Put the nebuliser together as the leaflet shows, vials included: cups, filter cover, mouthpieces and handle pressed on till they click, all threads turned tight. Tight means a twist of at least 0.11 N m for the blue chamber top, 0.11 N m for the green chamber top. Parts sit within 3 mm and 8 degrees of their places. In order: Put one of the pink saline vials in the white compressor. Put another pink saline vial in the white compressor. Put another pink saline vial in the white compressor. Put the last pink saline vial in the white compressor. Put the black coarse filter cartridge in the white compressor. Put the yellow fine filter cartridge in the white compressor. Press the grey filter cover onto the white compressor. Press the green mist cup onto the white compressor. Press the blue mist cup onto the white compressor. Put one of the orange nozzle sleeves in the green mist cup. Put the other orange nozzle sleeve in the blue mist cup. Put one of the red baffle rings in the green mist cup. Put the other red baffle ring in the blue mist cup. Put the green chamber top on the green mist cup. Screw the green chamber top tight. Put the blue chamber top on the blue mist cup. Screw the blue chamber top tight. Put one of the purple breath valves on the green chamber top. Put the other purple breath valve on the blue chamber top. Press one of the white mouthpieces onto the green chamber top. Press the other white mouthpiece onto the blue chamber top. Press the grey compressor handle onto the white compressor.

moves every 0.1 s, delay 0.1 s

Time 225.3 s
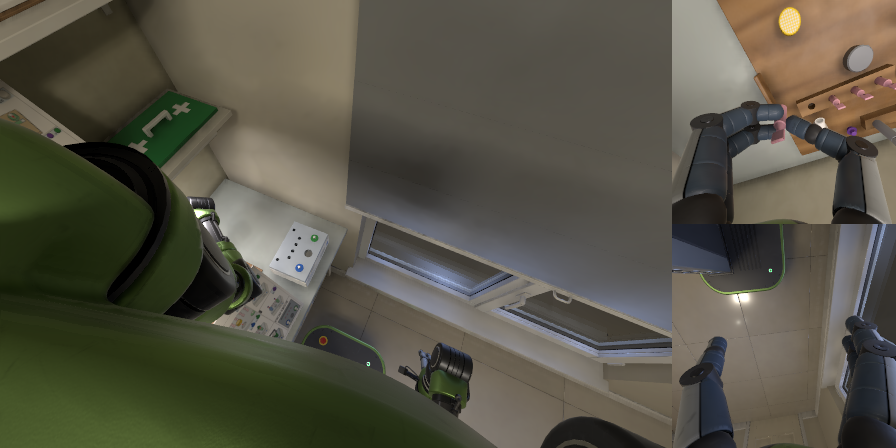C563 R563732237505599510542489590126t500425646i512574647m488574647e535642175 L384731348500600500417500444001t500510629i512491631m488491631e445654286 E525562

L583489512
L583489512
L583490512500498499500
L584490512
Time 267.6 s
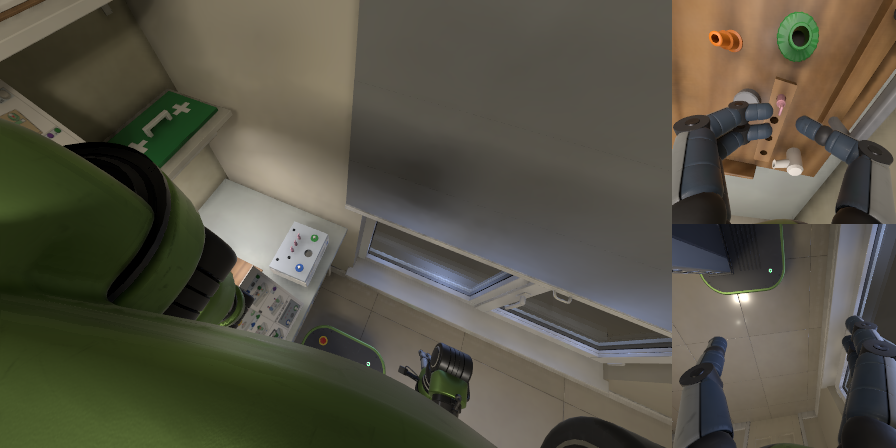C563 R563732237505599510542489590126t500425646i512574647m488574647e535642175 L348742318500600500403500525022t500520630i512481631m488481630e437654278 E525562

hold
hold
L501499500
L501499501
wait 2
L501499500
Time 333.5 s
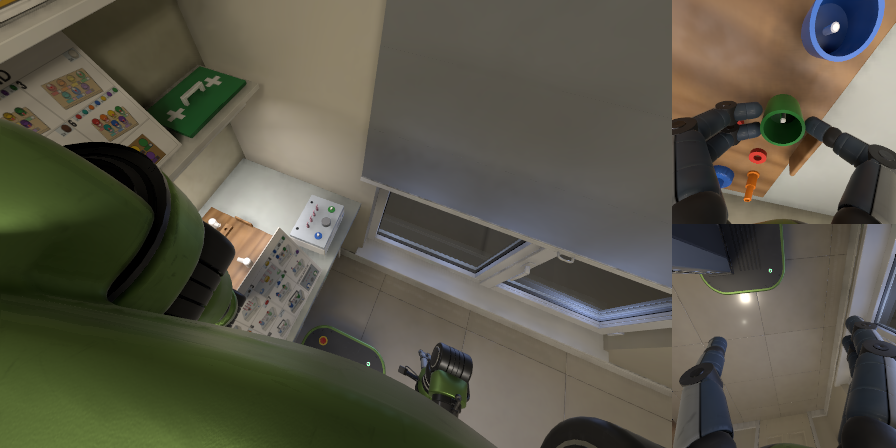C563 R563732237505599510542489590126t500425646i512574647m488574647e535642175 L360751285500600500489500401037t500526630i512472631m488472631e433654277 E525562

Lt500499500i500505500m500501500
Lt500497499i500501500
Lt500495498i500501499m500502499
Lt500494497i500502498
Li500504498m500504498
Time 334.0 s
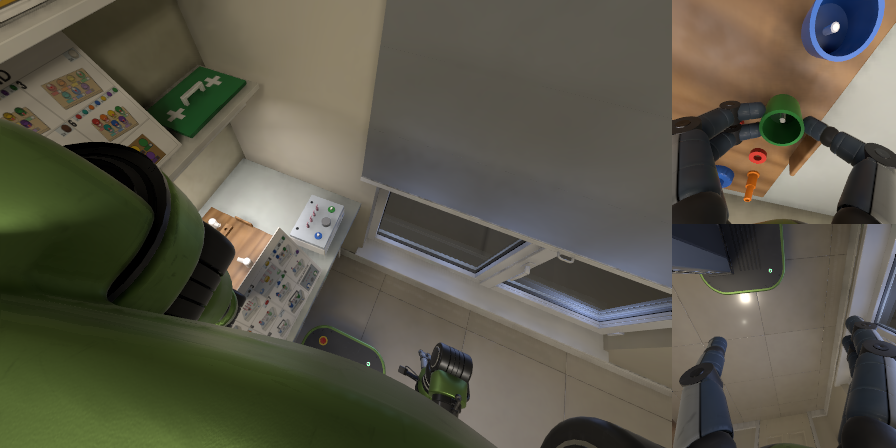C563 R563732237505599510542489590126t500425646i512574647m488574647e535642175 L360751285500600500489500401035t500525630i512473631m488473631e433654277 E525562

hold
hold
L500490499m500504499
L501480500
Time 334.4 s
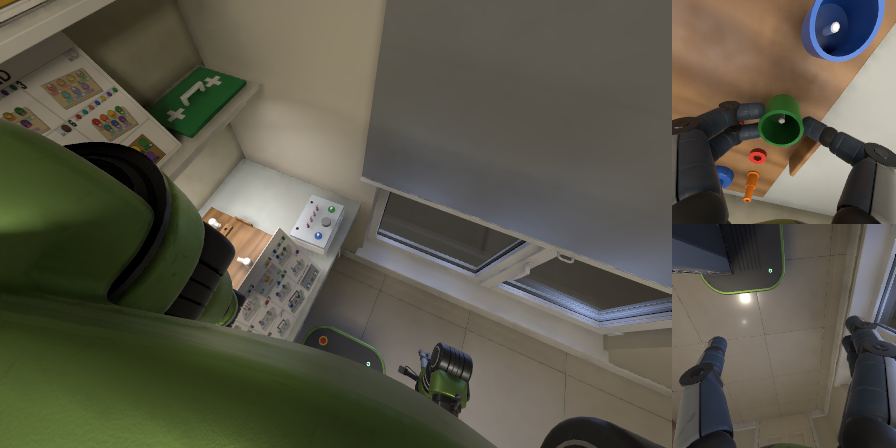C563 R563732237505599510542489590126t500425646i512574647m488574647e535642175 L360751285500600500489500401034t500525629i512474630m488473630e433654276 E525562

L504470505500501500500
L510466512500502500500
L522468527501506500500
L535473541502509500500
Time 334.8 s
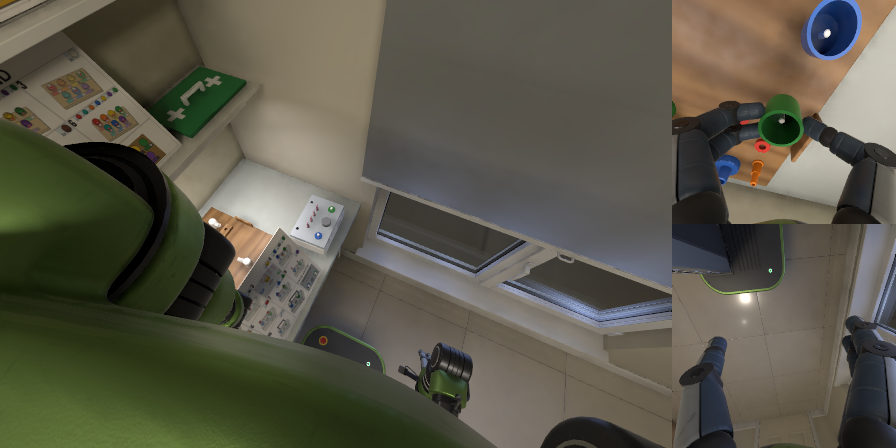C562 R563732237505599510542489590126t500425646i512574647m488574647e535642175 L362743287500600500488500401034t500525629i512474630m488473630e440655275 E525562

L547478553503514500500
L555482559503517500500
L559482562502521500500
L560480562501524500500
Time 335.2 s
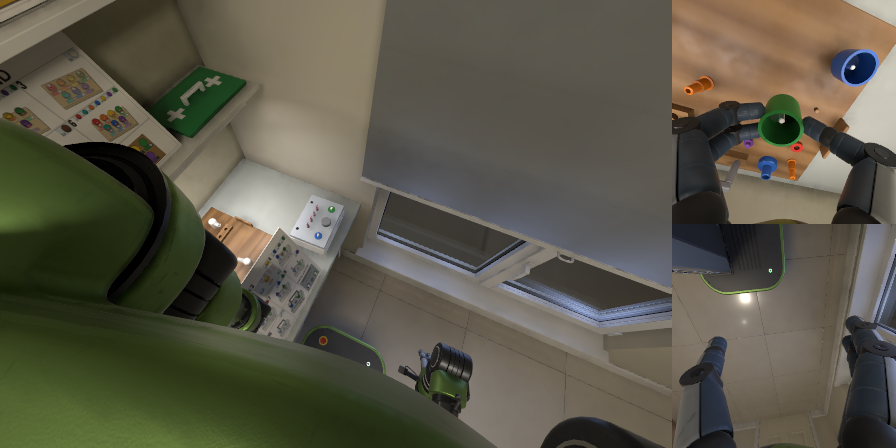C563 R563732237505599510542489590126t500425646i512574647m488574647e535642175 L376735304499600502473502404034t500525629i512474630m488473630e451657272 E525562

L559476562500528499500
L557474562499531499500
L555472563497534497500
L554471564496537496500
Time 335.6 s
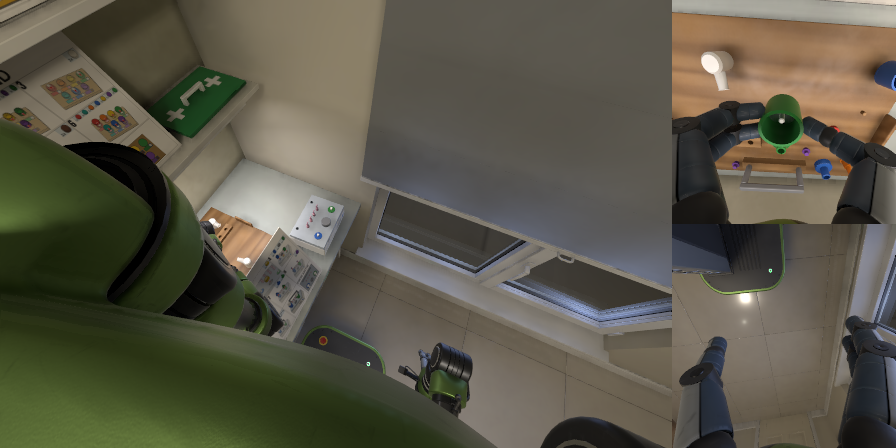C563 R563732237505599510542489590126t500425646i512574647m488574647e535642175 L394728324500600501445501417034t500525629i512474630m488473630e455657270 E525562

L553471566495539495500
L553472567495540495500
L554474567495540495500
L557478566496539496500
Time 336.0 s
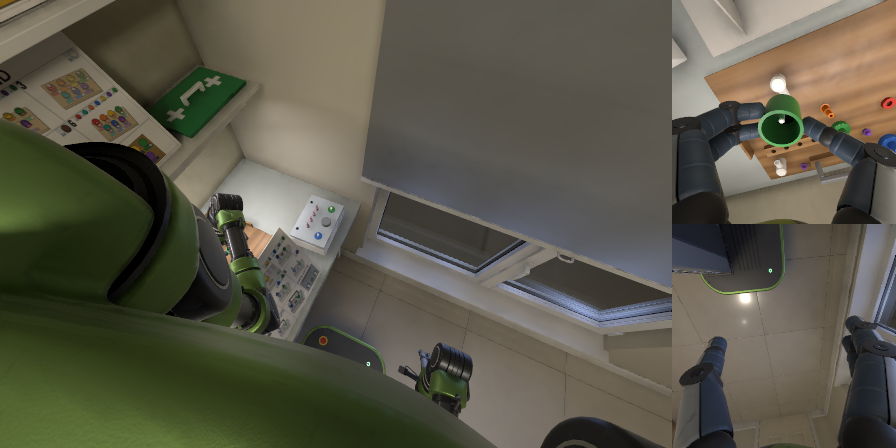C563 R563732237505599510542489590126t500425646i512574647m488574647e535642175 L411719344503600494415500447034t500525629i512474630m488473630e453656277 E525562

L561483563497538496500
L565488560498536497500
L570493555500533498500
L573497551501531498500
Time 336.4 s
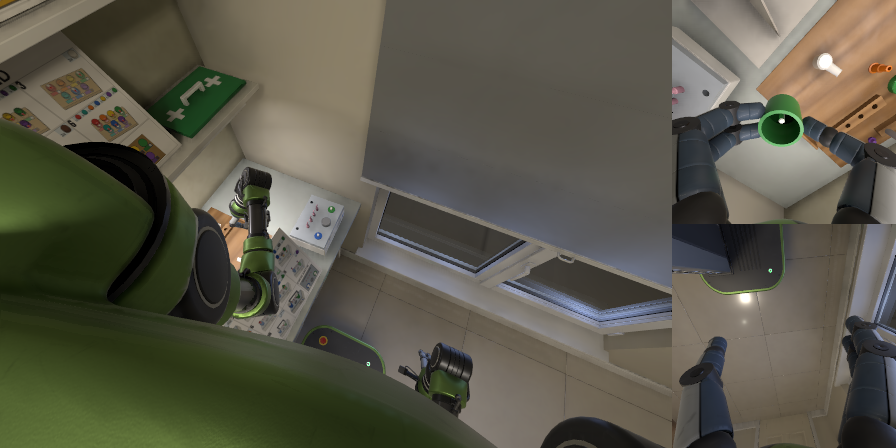C563 R563732237505599510542489590126t500425646i512574647m488574647e535642175 L431714364503599489401501485034t500525629i512474630m488473630e454655288 E525562

L577500546503529498500
L579502542504528498500
L581503537505526498500
L582504534505525498500
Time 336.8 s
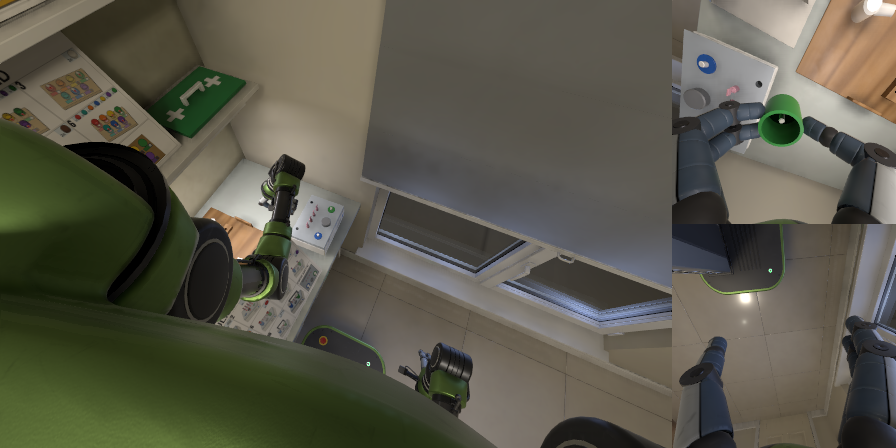C563 R563732237505599510542489590126t500425646i512574647m488574647e535642175 L455714379501600490402503518034t500525629i512474630m488473630e460652297 E525562

L581504531505523498500
L579505528505522499500
L571507524506519499500
L561511519505516499500
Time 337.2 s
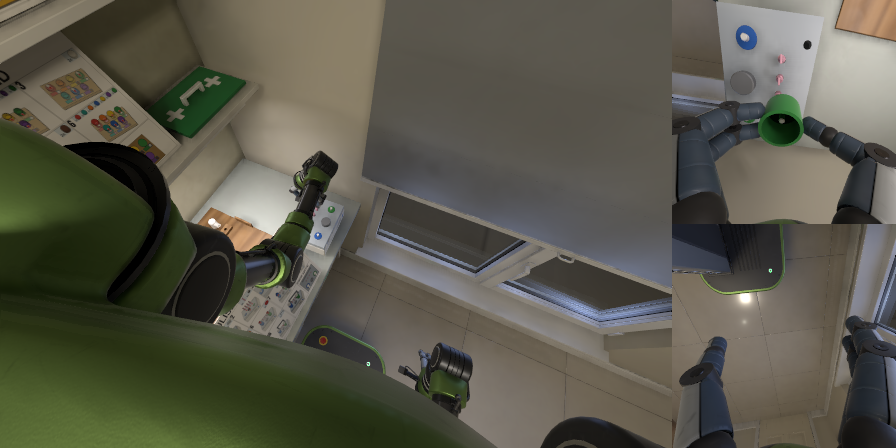C563 R563732237505599510542489590126t500425646i512574647m488574647e534642175 L480715389500600495409502542034t500525629i512474630m488473630e469648304 E525562

L544518513504512499500
L529522508503508499500
L516523503
L507520501
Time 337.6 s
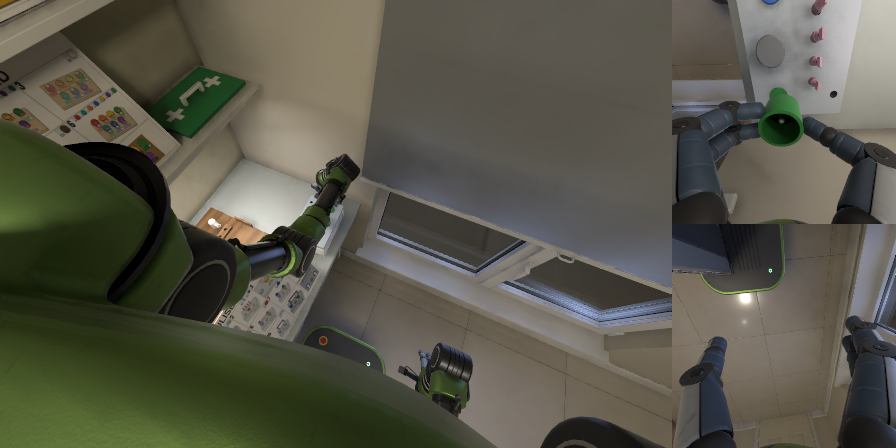C563 R562732237504599510542489590126t500425646i512574647m488574647e534642175 L494721393500600499416500554034t500525629i512474630m488473630e474645309 E525562

L502513500
hold
Lt500497500
hold
